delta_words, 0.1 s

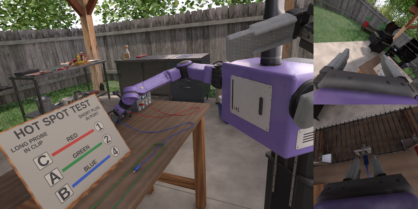R -277 454 1136, -57 77 30, 46 0 89, 35. L 97 43 194, -96 21 -16, -23 -37 90, 94. Base. Camera 515, -3 32 95, 100 9 0

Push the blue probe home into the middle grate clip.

R right 3 down 1 tipaway 0 open 2 L right 0 B500500500
